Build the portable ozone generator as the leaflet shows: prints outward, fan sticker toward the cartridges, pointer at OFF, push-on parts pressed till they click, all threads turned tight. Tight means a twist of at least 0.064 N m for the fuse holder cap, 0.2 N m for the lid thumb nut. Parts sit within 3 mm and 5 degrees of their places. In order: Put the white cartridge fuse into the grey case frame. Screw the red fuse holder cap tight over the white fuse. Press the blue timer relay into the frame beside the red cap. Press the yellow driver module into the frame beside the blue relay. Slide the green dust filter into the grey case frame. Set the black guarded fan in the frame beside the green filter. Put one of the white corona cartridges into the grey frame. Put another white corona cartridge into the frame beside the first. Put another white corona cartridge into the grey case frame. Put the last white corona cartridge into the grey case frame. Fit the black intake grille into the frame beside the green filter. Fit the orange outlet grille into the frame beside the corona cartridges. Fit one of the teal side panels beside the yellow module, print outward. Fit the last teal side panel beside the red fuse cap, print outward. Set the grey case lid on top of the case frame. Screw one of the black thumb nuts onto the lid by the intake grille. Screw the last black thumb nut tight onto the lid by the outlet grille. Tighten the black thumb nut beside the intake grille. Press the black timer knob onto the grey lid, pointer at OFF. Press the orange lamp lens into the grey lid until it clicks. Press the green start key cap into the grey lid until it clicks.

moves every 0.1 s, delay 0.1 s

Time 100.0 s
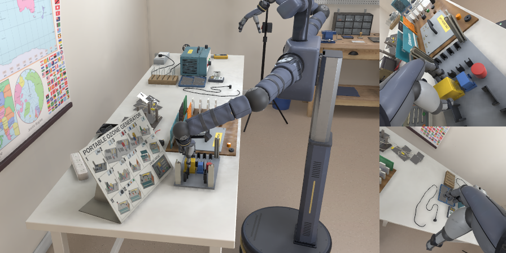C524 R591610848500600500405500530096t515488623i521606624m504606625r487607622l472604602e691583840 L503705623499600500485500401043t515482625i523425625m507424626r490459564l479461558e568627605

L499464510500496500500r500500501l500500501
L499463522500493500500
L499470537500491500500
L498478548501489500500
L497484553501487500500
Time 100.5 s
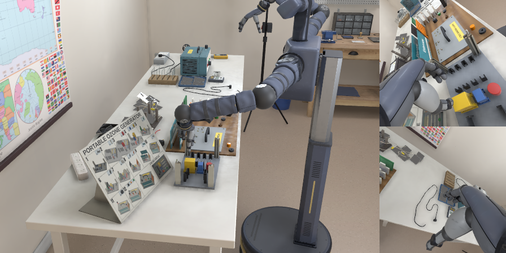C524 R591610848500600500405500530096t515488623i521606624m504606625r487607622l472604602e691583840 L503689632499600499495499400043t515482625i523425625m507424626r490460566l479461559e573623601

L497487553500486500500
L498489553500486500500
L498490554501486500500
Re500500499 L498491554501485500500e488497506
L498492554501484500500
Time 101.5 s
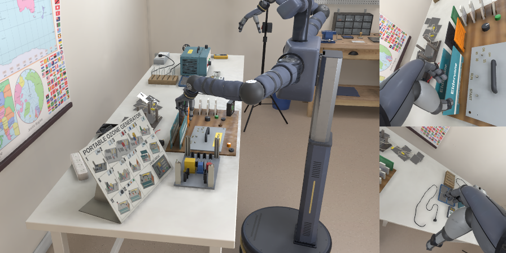C524 R591610848500600500405500530096t515488623i521606624m504606625r487607622l472604602e691583840 L500679690500600499547499412043t515482625i523425625m507424626r490460566l479461559e561621609

L498496555500483500500e468495531
L497497554500483500500e467497537
L497497554500483501500e468497541
L497498554500483501500e469496547
L498498555501483500500
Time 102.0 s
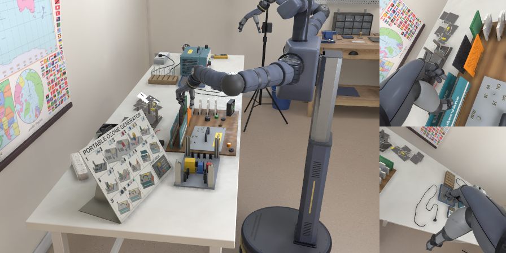C524 R591610848500600500405500530096t515488623i521606624m504606625r487607622l472604602e691583840 L498677719500600499572500430043t515482625i523425625m507424626r490460566l479461559e544619628

L498499555501484500500
L498499554500484500500
L498500554500484500500e483500562
L498501554500485501500e488499564
L497502554500486501500e493502564
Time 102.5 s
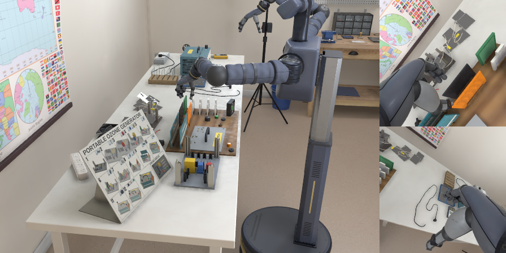C524 R591610848500600500405500530096t515488623i521606624m504606625r487607622l472604602e691583840 L497677749501600500589499455043t515482625i523425625m507424626r490460566l479461559e531619658

L498502554500486500500e499504565
L498503554501487500500e504504565
L498506552500488501500e509505563
L498508549500489501500
L499511539500492501500
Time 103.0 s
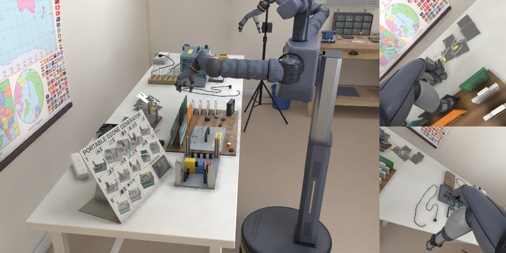C524 R591610848500600500405500530096t515488623i521606624m504606625r487607622l472604602e691583840 L495679778500600500598499478043t515482625i523425625m507424626r490460566l479461559e531621692

L499512524500495501500
L499510510501497501500
L499505502
L499501499
L499500499500500500500
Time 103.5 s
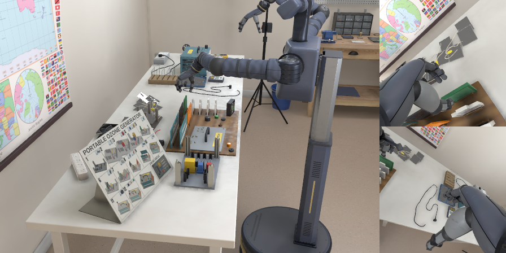C524 R591610848500600500405500530096t515488623i521606624m504606625r487607622l472604602e691583840 L494684790500600500599500487043t515482625i523425625m507424626r490460566l479461559e536625708

L500500500
hold
L500505500t500491500i500509500m500509500e501510499
L500514499t500488500i500512500m500513500e501519501
L500522499t500491500i500509500m500509500e502520502
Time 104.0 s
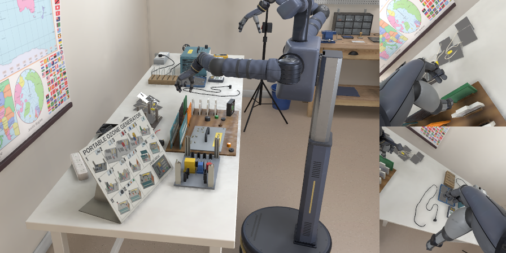C524 R591610848500600500405500530096t515488623i521606624m504606625r487607622l472604602e691583840 L494684790500600500599500487040t515481625i523426626m507426626r490460566l479461559e537626708

L500525500t501492498i500504499m499504498
L499522500t500498500i500502500m499502500
L500520500t501494499i500504499m500504499
L501512500t501486496i499509498m500509498r500500497l500499498
L501505500t500500501i500501500m500501500r500500501l501500500
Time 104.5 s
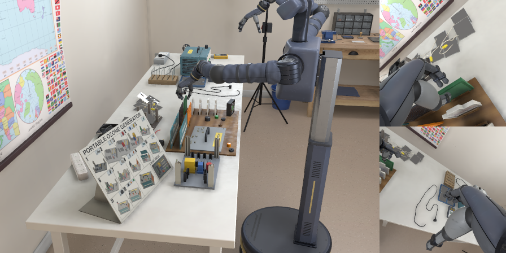C524 R591610848500600500405500530096t515488623i521606624m504606625r487607622l472604602e691584840 L494696790500600500599500488018t515469624i523437625m506437625r490460566l479461559e538635708

Lt499504501m500498501r500500501l500500501
Lt499508502i501495501l500500501
Lt500503501i500498501
Lt500495500i500504500m500505500
Lm500505500
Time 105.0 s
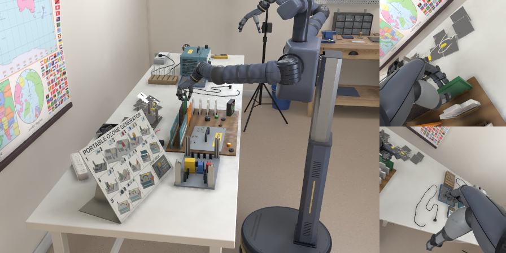C524 R591610848500600500405500530096t515488623i521606624m504606625r487607622l472604602e691584840 L494697790500600500599500487017t515469624i524437625m506438625r490460566l478461559e538636709

Lt500494500i500506500m500505500
Lt500495500i500505500m500505500
Lt500496500i500505500m500505500
Lt500499500i500503500m500501500
Lt501492497i499503498m500503498r500500499
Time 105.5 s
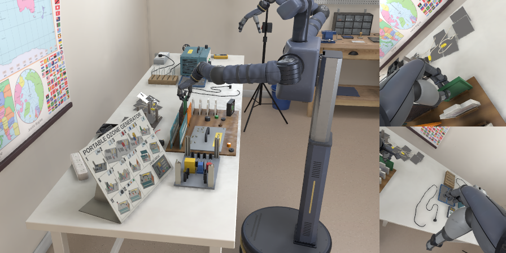C524 R591610848500600500405500530096t515488623i521606624m504606625r487607622l472604602e691584840 L494697790500600500599500487005t515464625i524444626m506444626r490460566l478461559e538636709

Lt502484494i499506497m499505496r500500497l501500498
Lt502479491i498508496m499508495
Lt502481493i498509497r500500497l501500497
L500496499m500509496r500500497
L500488499l500500498
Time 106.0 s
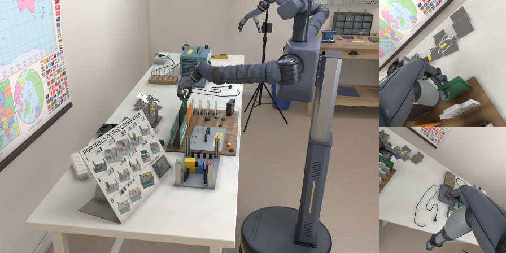C524 R591610848500600500405500530096t515488623i521606624m504606625r487607622l472604602e691584840 L494697790500600500599500487003t515462624i524444625m506444625r490460563l479460557e538636709

L500481500i498510496r500500497l500500498
L500477500
L500470500r500500497l500499498
L500460500
L500453497r500499497l500499498e496474494
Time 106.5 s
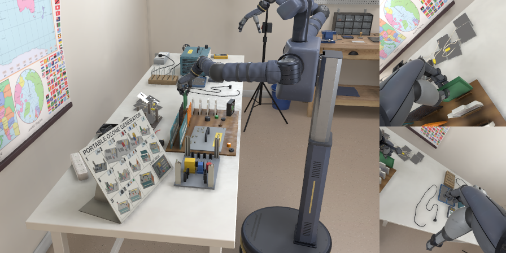C524 R591610848500600500405500530096t515488623i521606624m504606625r487607622l472604602e691584840 L494687790500600500599500487003t515462624i523444625m507444625r491460559l479460554e537631707

L501451493500502500500e494471490
L502459480500504500500
L503475461499507500500r499499499l500499499
L502486448500510500500
L503493443500511499500e489497433
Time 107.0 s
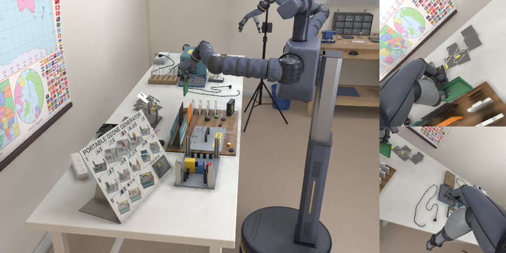C524 R591610849500600500405500530096t515488623i521606624m504606625r487607622l472604602e691583840 L495665782499600500598501482003t515462624i523444625m507444625r490459557l478459552e532619696

L504496443500512499500r500498499l500500499e494499434
Re500500500 L504498444500512500500e500500435
L504499445500512500500
L505500445500513499500
L504498444500514499500
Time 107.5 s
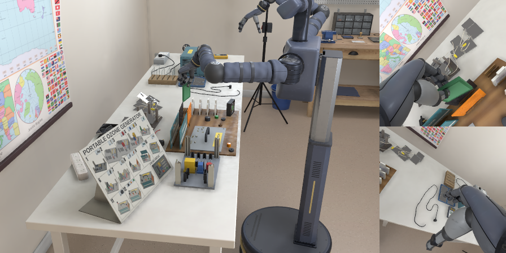C524 R591611848500600500405500530096t515488623i521606624m504606625r487607622l472604602e691584840 L497663752498600501592502461003t515462624i523444625m507444625r490457556l478458551e530619661

L504501443500514500500
L504501444500514500500e525501442
L504501445500514500500e530499445
L504500445500514500500
L504501445500515500500
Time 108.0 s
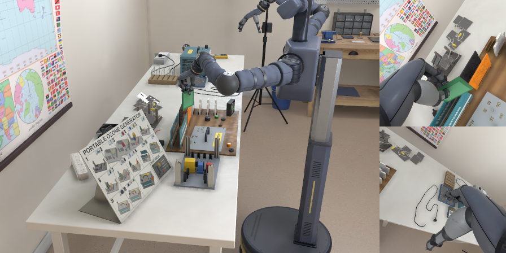C524 R591610848500600500405500530096t515488623i521606624m504606625r487607622l472604602e691583840 L500663722498600501579502439003t515462624i523444625m507444625r490457556l478458551e543621629

L504502445500515500500
L504503445500515500500
L504503445500515500500
L504503444500515499500
L504503445500515500500
